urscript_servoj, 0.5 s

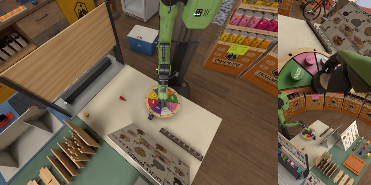R joints -3 -1 114 -74 -4, 462 -148 61, 1 -2 -100, 100 5 1, 68, tips 15 5 124, 24 88 125, 6 88 126, -10 40 65. Torso joints 829. Base. Camera 822 -221 849, -45 -11 -89, -12 99 -6
servoj([-0.0529, -0.0197, 1.9908, -1.2840, -0.0622])
rq_move(75)
set_thumb([0.015, 0.005, 0.124])
set_index([0.024, 0.088, 0.125])
set_middle([0.006, 0.088, 0.126])
set_ring([-0.010, 0.040, 0.065])
set_torso([0.829])
set_base([0.000, 0.000, 0.0000])

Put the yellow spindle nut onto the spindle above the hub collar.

servoj([-0.0042, 0.0706, 2.0160, -1.3608, 0.0892])
set_base([0.000, 0.000, 0.0002])
